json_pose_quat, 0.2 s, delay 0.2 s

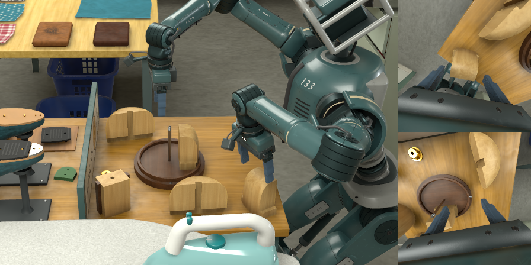R 500 -88 150, 0 1 -100, 10 -99 -1, 75. L 264 210 131, -18 -11 -98, 49 -87 1, 90. Base. Camera 523 1572 1039, -7 -86 -51, -100 7 3
{"right": {"position": [0.500, -0.088, 0.150], "rotation": [0.004, -0.999, -0.052, -0.001], "gripper": 0.075}, "left": {"position": [0.264, 0.210, 0.131], "rotation": [0.032, 0.962, 0.249, -0.104], "gripper": 0.090}, "base": [0.000, 0.000, 0.000]}

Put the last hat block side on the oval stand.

{"right": {"position": [0.566, -0.165, 0.137], "rotation": [0.003, -0.996, -0.093, 0.000]}, "left": {"position": [0.264, 0.211, 0.130]}}
